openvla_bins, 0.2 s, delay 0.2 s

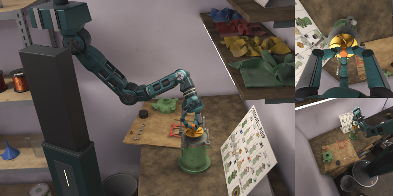R 216 130 1448, 11 87 47, -50 -36 79, 16, tips 0 -17 151, 13 8 150, -14 8 150. Base. Camera 1041, -8 -88 -47

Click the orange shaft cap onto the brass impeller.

128 127 127 128 128 128 32 128 127 129 126 130 126 131 130 127 128 128 128
